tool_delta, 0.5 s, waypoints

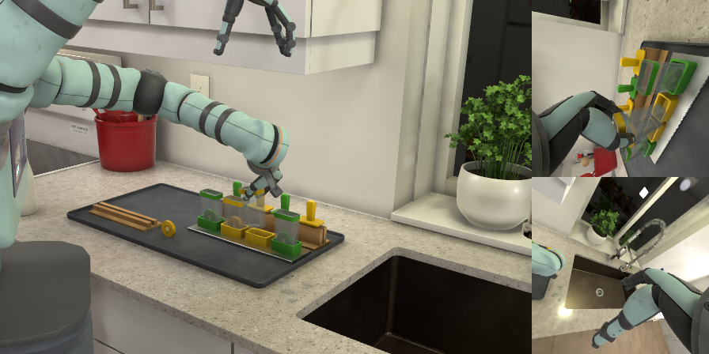R -17 101 963, 0 100 0, 97 0 26, 81, tips 13 -10 103, 18 89 104, 3 90 105. L -15 438 1295, -50 78 37, -60 0 -80, 21, tips 12 -21 104, 17 -54 105, 3 -55 105. Base. Camera 563, 1 29 96, 100 -2 0

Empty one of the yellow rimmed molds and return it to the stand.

R500500500500500500500 L509478502500481500486t502488497i500508498m500505499 B500500500
